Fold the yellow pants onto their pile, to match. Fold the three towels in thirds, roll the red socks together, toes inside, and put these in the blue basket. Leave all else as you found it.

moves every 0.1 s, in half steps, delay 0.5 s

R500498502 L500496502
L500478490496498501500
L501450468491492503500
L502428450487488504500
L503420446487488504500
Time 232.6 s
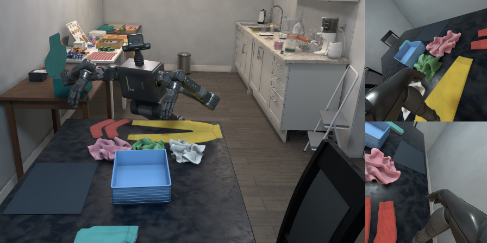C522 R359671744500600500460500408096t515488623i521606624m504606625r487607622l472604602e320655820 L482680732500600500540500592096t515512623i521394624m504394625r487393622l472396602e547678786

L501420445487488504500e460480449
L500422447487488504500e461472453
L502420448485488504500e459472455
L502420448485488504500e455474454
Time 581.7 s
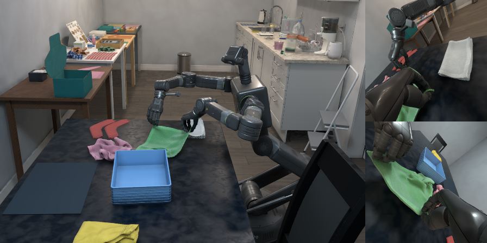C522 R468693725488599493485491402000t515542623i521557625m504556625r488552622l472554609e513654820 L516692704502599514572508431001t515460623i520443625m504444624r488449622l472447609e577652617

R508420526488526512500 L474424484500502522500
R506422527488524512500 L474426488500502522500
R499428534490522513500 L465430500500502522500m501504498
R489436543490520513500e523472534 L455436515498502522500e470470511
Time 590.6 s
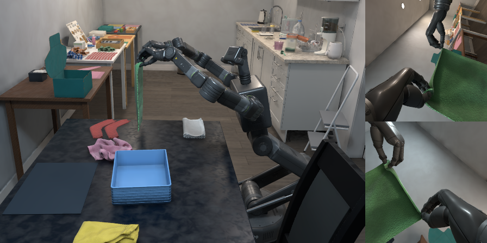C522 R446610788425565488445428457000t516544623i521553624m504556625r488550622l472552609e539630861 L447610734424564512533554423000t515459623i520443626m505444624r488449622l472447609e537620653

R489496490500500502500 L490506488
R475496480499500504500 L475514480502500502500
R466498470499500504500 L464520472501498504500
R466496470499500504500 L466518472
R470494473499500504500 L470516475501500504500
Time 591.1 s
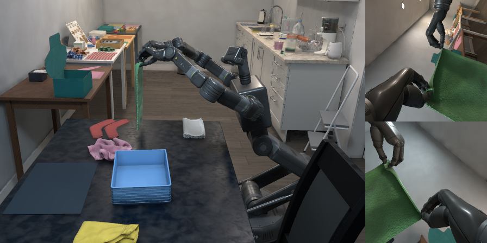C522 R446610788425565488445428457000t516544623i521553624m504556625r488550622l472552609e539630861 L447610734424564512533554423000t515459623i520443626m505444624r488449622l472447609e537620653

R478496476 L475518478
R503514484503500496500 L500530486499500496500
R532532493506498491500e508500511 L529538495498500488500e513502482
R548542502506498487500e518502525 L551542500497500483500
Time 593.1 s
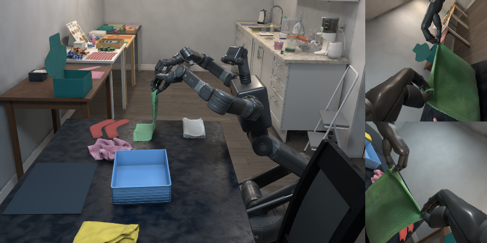C522 R470640780450586490432454443000t516545623i521553625m504555625r488550622l472552609e543633867 L470647727451586510554539425000t515459623i520443626m505444624r488449622l472447609e546630638

R542548501505494479500 L542548501495498479500
R543548499505494479500i500496499e505506507 L542548503495498479500
R545548499505494479500e505504505 L542548503495498479500
R545548499507494481500e504502503 L544548503495500479500
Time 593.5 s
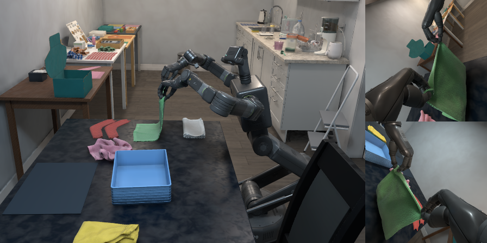C522 R480650780461592491430465438000t516545623i521554625m504554626r488550622l472552609e545635870 L480656727462592510559532426001t515459623i520443626m505444624r488449622l472447609e548631635

R542548501507494481500 L544550501495500479500
R542548501505494481500 L542546501495498481500
R545550499505494479500 L542548501495498481500
R545550499505494479500 L542548501495498479500e493504505
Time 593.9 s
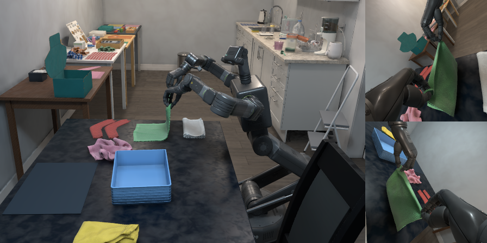C522 R489660780475597493428477434000t516545623i521553625m504554625r488549622l472551609e546637871 L489667727475597506564521427001t515459623i520443626m505444624r488449622l472447609e549632635

R541546499505496481500 L540546502495498481500e493502503
R526528500504498488500 L526528502496500487500
R512510500 L512510500
hold
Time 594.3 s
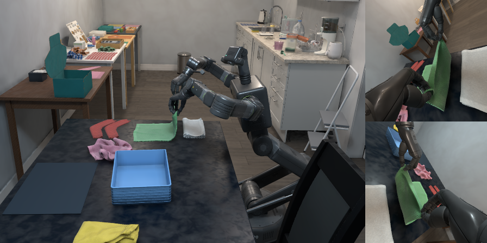C522 R498671780489599497429490431000t516544623i521554625m504554625r488549622l472551609e547638872 L498677727489599503567510427001t515459623i520443626m505444624r488449622l472447609e548634634

hold
hold
hold
R500496500
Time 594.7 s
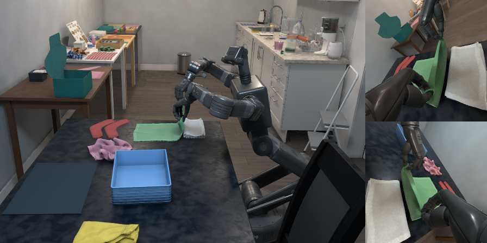C522 R505679781500600500430500429000t516544623i521554625m504554625r488549622l472551609e547640873 L504685728500600500568500427001t515459623i520443626m505444624r488449622l472447609e547635635

hold
hold
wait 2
R490506498501502494500 L492508499501498494500
R478516498500504486500 L484516499500496488500
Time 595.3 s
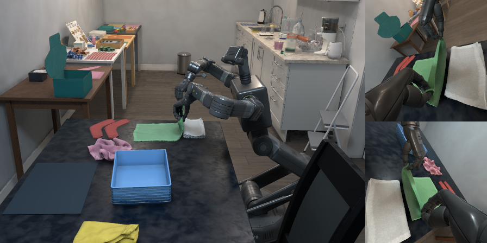C522 R505678780500600500430500429000t516544623i521554625m504554625r488549622l472551609e547640872 L505685727500600500568500427001t515459623i520443626m505444624r488449622l472447609e547635635

R470522497501508482500 L478522498499494484500
R470522499501508484500 L478520496499494484500
R472520497501508484500 L478520496501494484500
R472522497501508484500 L478520496501496484500
R466528497503508480500 L474524498499494482500
R458536497503508480500 L470526497497490479500
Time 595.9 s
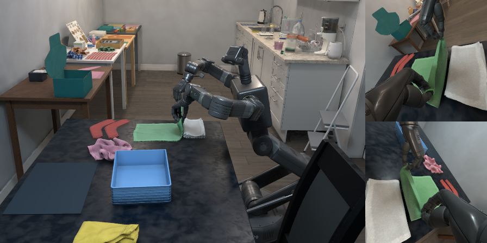C522 R503681780506600500429504430000t516544623i521554625m504554625r488549622l472551609e545641871 L502687727505600500569496428001t515459623i520443626m505444624r488449622l472447609e546635636

R454540497504510478500 L466530497496488477500
R454542499504510478500 L466530497498488477500e469508531
R456540497504510478500t500507498 L468528497498488477500
R456540497504510478500t500506498e466512460 L468528497498488477500
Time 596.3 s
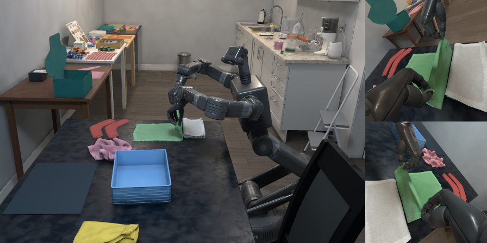C522 R497685780517598500426513434000t516544623i521554625m504554625r488549622l472551609e540642868 L498692727517599500571488430001t515459623i520443625m505444624r488449622l472447609e542637638

R462538498503508480500t501508497i499495498m500497498 L472528497495490479500
R468536499503506484500t501510496i499494497m500496498r500499500 L478526498495492483500
R472536497504506488500t501508497i500495498 L482526499494492485500
R474536498504506488500t501505498i500496499m500497499 L480524499496492485500
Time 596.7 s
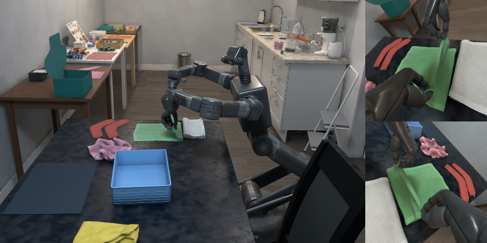C522 R488694779533594501425527439000t516544623i521554625m504554625r488549622l472551609e533645861 L492698726533594501573475436001t515459623i520443625m505444624r488449622l472447609e536640643

R474536498504506488500 L480524497494492485500
R474536498504506488500 L482524497496492485500
R484520499 L490516498497494491500
R496506501500502498500
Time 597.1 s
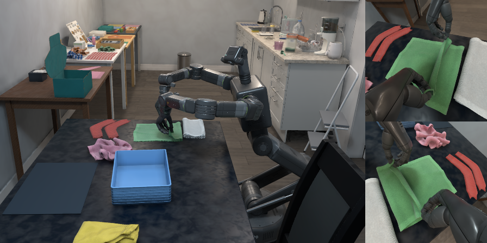C522 R480702779545589501426538444000t515545623i521553625m504554625r488549622l472551609e527648854 L487704726546589501573463442001t515460623i520444625m505444624r488449622l472447609e531642649

R502496500
hold
hold
R498498500 L498498500498500498500
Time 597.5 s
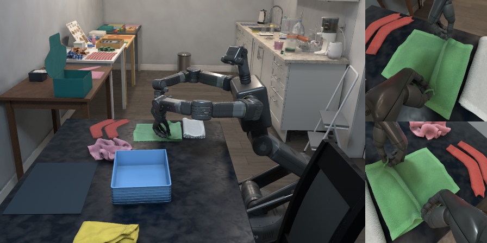C522 R475709778553585501428546448000t515544623i521553625m504554625r488548622l472551609e522652847 L483709725555583501571453447001t515460623i520444625m505444624r488449622l472447609e527645654

R496496499502502500500t500503499i500498499m500499499r500502500l500502500 L494496499t502487495i500509497m500502499r500498500l500498500
R494494501t500495501i500503500m500503500r500508500l500506500 L494496499498498500500t501498499i501502499m500498501r500493500l500494500
R494494501502502500500t500493501 L494496499t500505501i501498500m499497501r500492500
R496496501500502500500t500487501i500508500m500508500r500512500l500511500 L494494499498498500500t500510501i500493500m499493501r500490500l500492500
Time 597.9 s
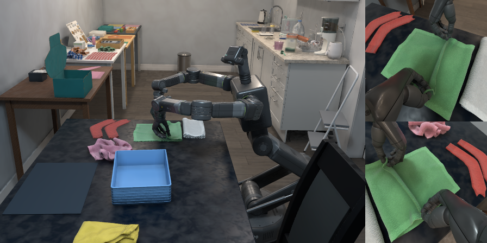C522 R475709778553585501427546449000t515544623i521553625m504554625r488548622l472551609e522653847 L483709725555583501572453448001t515460623i520444625m505444624r488449622l472447609e526646654

R496496499502502500500t499494501i500504500m500503500r500504500l500505500 L492494499498498500500t500507501i500496500m499497500r500496500
R494496499502502500500t500492500i500507500m500506500r500507500l500507500 L494494499t500509500i500493500m500494500r500493500l500493500
R492494499502502500500t500498500i500502500m500502500r500503500 L492494499498498502500t500502500i500499500m500499500r500498500l500496500
R488490500501504504500t500493500i500506500m500506500r500507500l500508500 L484492497497496506500t500505500i500495500m500495500r500494500l500494500
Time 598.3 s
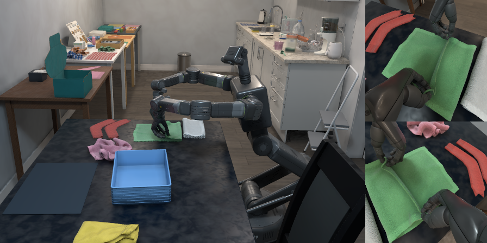C522 R474709778553585501427546450000t515542623i521555625m504556625r488553621l472554609e522653846 L481709725556583501572452449002t515460624i521443625m505443625r488445621l472444609e526646655

R482486499503504509500t500498500i500502500m500502500r500502500l500503500 L474492498494492511500t500502500i500498500m500498500r500498500l500497500
R478484500502504511500t500495500i500505500m500505500r500505500l501505500e496486489 L470490497493492515500t500504500i500496500m500496500r500496500l500496500e496484512
R474484498502506512500t500498500i500502500m500502500r500502500l501502500 L466488497495492517500t500502500i500498500r500498500e498482510
R462480498503508519500t500497500i500503500m500503500r500503500l500503500 L450480494496490524500t500502500i500498500m500497500r500498500l500497500
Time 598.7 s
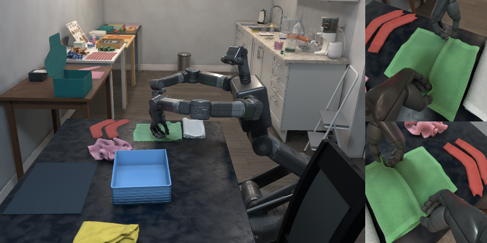C522 R472709778553585501426547451014t515532624i521562625m504562625r488561621l472563609e521652845 L480708725556583501572451450018t515470624i521437625m504437625r488437622l472436609e525646656

R448474494504512527500t500498500m500502500r500502500 L437476492495486530500t500502500i500498500r500498500
R440472492505514531500t500498500i500502500r500502500l500502500 L429472490493486531500
R438474492505514533500 L429476490493486531500
R442488493503512529500 L435488489496488528500e493492517
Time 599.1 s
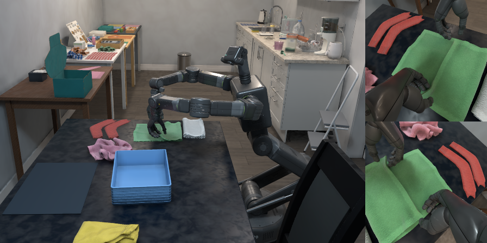C522 R468707778549587501423544454023t515528624i521566625m504566625r488566621l472569609e520651843 L474707724550587500578455456025t515473624i521434625m504434625r488433622l472431609e525644658

R448504494502510523500e490500476 L443502491498490524500
R452514494501508518500e488504474 L449510492499492520500
R450512494501508518500 L449512492499492518500
R453514492501508520500 L449512490499492518500
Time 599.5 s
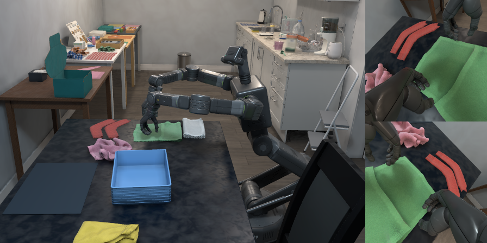C522 R456702777532595500412530462028t515526624i521568625m504569625r488569621l472571609e520647841 L460703722532595500588470464029t515475624i521431625m504431625r488431622l472429609e524640660

R457512493501508518500 L453510492499492518500
R472508496 L470506495
R490502498501502506500 L490502498499498506500
hold
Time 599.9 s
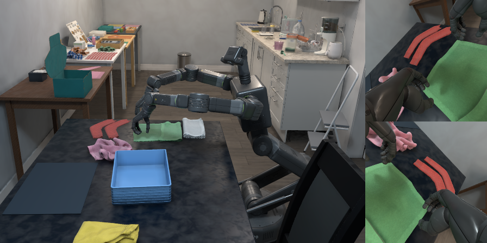C522 R445703775517599500407516468029t515525624i521569625m504569625r488569622l473571609e518646837 L448704720517599500594484471029t515475624i521431625m504431625r488430622l472429609e523640663

L504496501
hold
hold
hold
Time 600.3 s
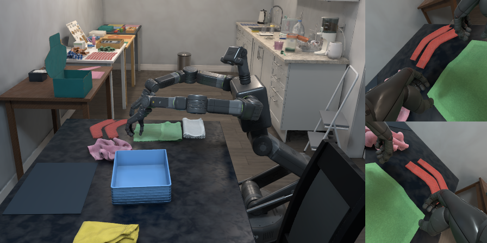C522 R437706774508600500404508472029t515525624i521569625m504569625r488569622l473571609e517649833 L439706719508600500597492475029t515475624i521431625m504431625r488430622l472429609e521642665

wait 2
R499510504 L502510498
R497522506 L501522496
R495532507 L499530496
R495528505 L499528496
R499516504 L500516498
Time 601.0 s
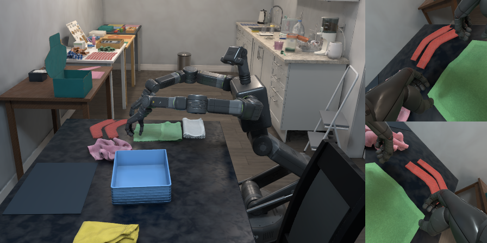C522 R437706774507600500404507472029t515525624i521569625m504569625r488569622l473571609e517649833 L439706719507600500597493475029t515475624i521431625m504431625r488430622l472429609e521642665

R502504502
hold
L504498501
hold
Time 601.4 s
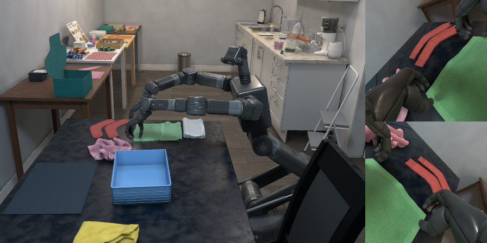C522 R436711775507600500404507472029t515525624i521569625m504569625r488569622l473571609e516651833 L439711718508600500597493475029t515475624i521431625m504431625r488430622l472429609e521644665

R502500500
R504502501 L502500500
R504504501 L502502500
R504504501 L502504500
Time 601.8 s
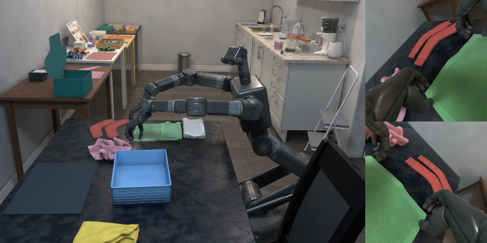C522 R435712775507600500404507473029t515525624i521569625m504569625r488569622l473571609e516652833 L439712718507600500597493475029t515475624i521431625m504431625r488430622l472429609e521646665

R502504500t500502500i500499500r500495500l500495500 L504504501t500497500i500501500r500505500l501504500
R502504500t501507499i500497500m500498500r500494500l500494500 L504504501t501493499i500503500m500502500r500506500l500505500
R502504500t501512497i499494499m500497499 L504504501t500498500i500501500m500501500r500504500l500503500
R502506500500500498500t501513497i499493499m500496499r500497500l500497500 L502506500t501494499i500503500m500502500r500503500l500503500
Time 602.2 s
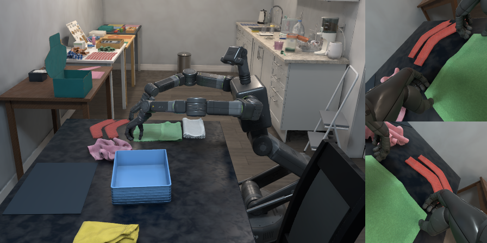C522 R435713775507600500404507472029t515525624i521569625m504569625r488569622l473571609e516653833 L439713718507600500597493475029t515475624i521431625m504431625r488430622l472429609e521646665

Rt500508498r500498500l500498500 Lt501491498i500505499m500503499r500502500l500503500
Rt500502500i500498500r500498500l500498500 Lt500493498i500504499
Rt500497501r500498500l500498500 Lt500497500i500502500r500502500l500502500
Rt500496501i500501500r500498500l500498500 Lt499501500r500502500l500502500
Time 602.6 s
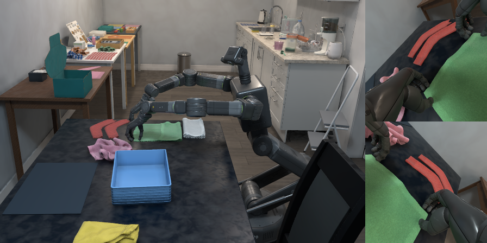C522 R435714775507600500404506472025t515528624i521568625m504568625r488565622l473567610e516653833 L439714718507600500597493475024t515472624i521433625m504432625r488435622l472433609e521646665

R506506501 Lt500498500i500501500m500501500
L504504499
Rt500503500i500498500m500498500 Lt500493498i500504499m500503500r500501500
Rt501510498i500494499m500496500 Lt501488496i500506498m501504499l500501500
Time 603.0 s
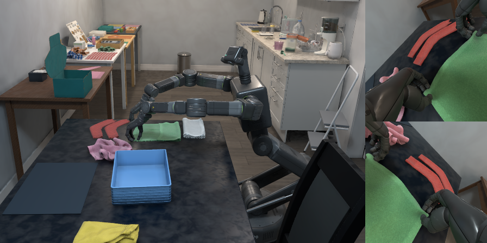C522 R435714775507600500404507473012t516537622i521562624m504565624r488562622l473564609e516654832 L439714718507600500597493475014t516465623i521437624m504435624r488438622l472436609e520647665

Rt501515495i500492498m500495499 Li500505499r500501500
Ri500493498m500496499r500498500l500499500 Lt500494498m500502500r500502500l500502500
Rt501510496i500494498m500497499l500498500 L502502500t500492497i499505499m500503500
Rt501508497r500498500 Lt501491497i499506499
Rt501509497m500497500l500498500 L504504501t501490496m500503499r500501500
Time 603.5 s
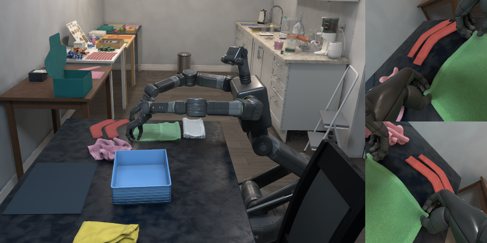C522 R435714775507600500404507473012t516536623i520563624m504564624r488560622l472562609e516654832 L439714718507600500597493475009t516462622i521440624m504437624r488439622l472438609e521647665

Rt501510496i500493498r500499500 Lt501489496i500506498m500503499r500501500l500501500
R504506501i500492498r500499500l500498500 Li500507498m500504499r500502500l500502500
Rt501511496m500497499r500498500
Lt501489496
Ri499492498l500499500 Li500508498r500501500l500501500
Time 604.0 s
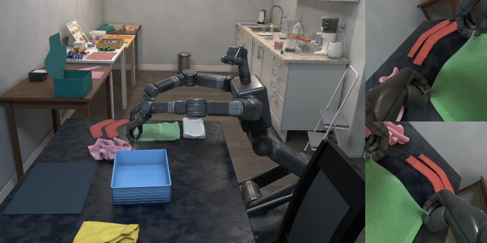C522 R435714775507600500404507473002t516543621i521559624m504559624r488558622l472560609e516654832 L439714718507600500597493475002t516458621i520442624m504440624r488442622l472440609e520647665

R504506501t501512495i499491497m500497499r500499500 Lt501488496m500503499r500501500
Rl500499500 L502506498t501488495m500504499l500501500
Rr500499500 Li499509497r500501500l500501500
Rm501497499 Lt500487495r500501500l500502500
Lm501503499
Lr500501500
Li500510497m500504498r500501500
L504506499
Lt501487494r500501500
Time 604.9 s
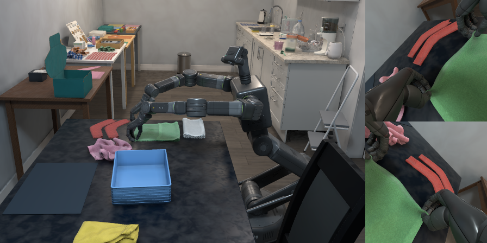C522 R436714775507600500404507472001t516543621i520559624m504558624r488555622l472557609e516654832 L439714718507600500597493475000t517457622i521442624m504443624r488445622l472443609e520647665

hold
R504504503 L504504499m501503499
R510488502500498502500 L512488500500502502500
R520470503500496502500i500490497 L520468501499504504500
R526450502501494504500l500499500 L524452502499506506500l501501500
R528442501501492506500m500497499 L528444503499508506500t501487494i499511496
R542444501500492512500t501513495r500499500 L544446503500510510500
R560448504499490518500e531466556 L560448504499510518500e534462453
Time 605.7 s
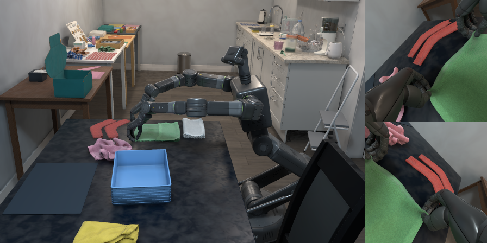C522 R436714775507600500404507472001t516543621i520559624m505558624r488555622l472557609e516654832 L439714718507600500597493475000t517457622i521442625m504444623r488446622l472444609e520647665

R572448504500490524500m500497499 L572448504500510524500e543462448
R577448502500490524500t501513495m500496499 L576448506500510524500e547466447
R579466503500490522500l500499500 L578464505498510522500e540484454
R579484503501490520500i499489496r500499500 L580482505497510520500e538496455
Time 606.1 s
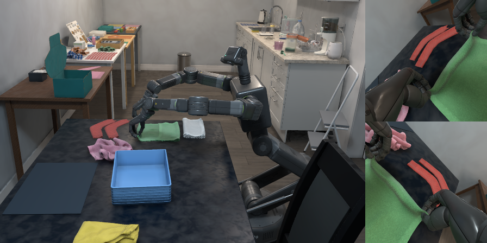C522 R439707775504600501405504469000t516542622i521559625m505557624r488555622l472557609e518649838 L443707718503600500596497472000t517456622i522442625m504445624r488446622l473445609e523642660

R581496503503490519500t501514494m500496498 L583494503497510518500e535504457
R583496503503490519500 L583498503499510518500e533512459
R581506503501492516500i500488496 L579508503497508518500e526518464
R574522504502494514500 L572524504497506516500
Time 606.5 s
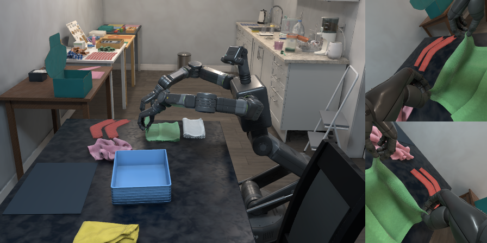C522 R452696776489599500408490463000t517543622i521559625m504557624r488554621l472556609e525643850 L455696719488599500593511465000t517456622i521442625m504445624r488446622l473445609e532635650

R568536503502494514500 L568536503498506514500
R566534503502494514500m500496498 L566534503498506514500
R558536503502496511500e512528516 L558534503498504512500
R546536503503496509500e508524511 L546536503498504510500
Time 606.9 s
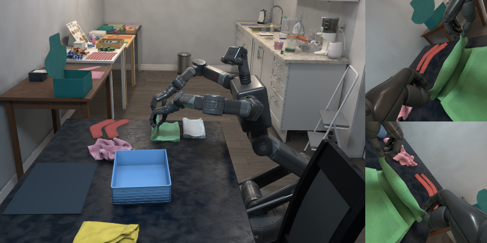C522 R467694777474597500413477456000t516543622i520559625m504557625r488553621l472556609e532642860 L470694720475597499588523459000t517456622i521442625m504445624r488446622l473445609e540635641

R536538502503496507500 L536538502499504506500
R534540501503496507500 L533540499497504506500
R522526502501496504500 L524524502497504504500
hold
